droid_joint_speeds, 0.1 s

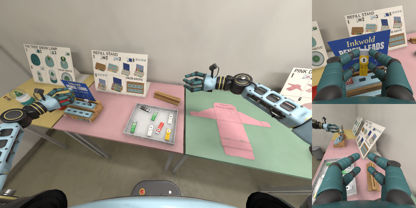R joints 59 64 -63 96 -39 37 -162, 575 -157 249, 43 86 -26, 90 -43 5, 16, tips 19 -16 131, 19 16 131, -19 16 132, -19 -16 131. L joints -9 50 23 86 114 -42 15, 557 494 176, 92 -34 -20, -37 -92 -15, 18, tips 19 18 130, 19 -17 131, -19 -17 130, -19 17 131. Torso joints 737. Base. Head 1 49. Camera 131 1 584, 65 1 -76, 1 -100 0

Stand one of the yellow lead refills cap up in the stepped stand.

[0.00, 0.00, 0.00, 0.00, 0.00, 0.00, 0.00, 0.86, 0.000, 0.000, 0.000, 0.000, 0.000, 0.000, 0.000, 0.000, 0.000, 0.000, 0.000, 0.000, 0.12, -0.13, -0.09, -0.18, -0.02, 0.17, 0.07, 0.97, 0.000, 0.000, 0.000, 0.000, 0.000, 0.000, 0.000, 0.000, 0.000, 0.000, 0.000, 0.000, 0.000, 0.000, 0.000, 0.00, 0.00, 0.00]
